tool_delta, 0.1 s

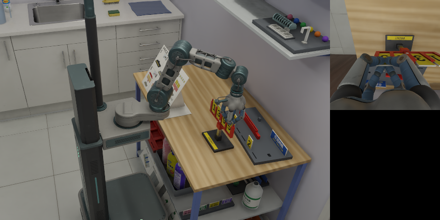R 370 1060 1321, 0 100 0, 41 0 91, 8, tips 0 -13 157, 13 0 157, 0 13 157, -13 0 156. Base. Camera 2093, 2 61 79, 100 -4 0

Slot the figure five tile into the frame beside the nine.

R500500501500500500507t500496500i504500500m500504500r496500500 B500500500
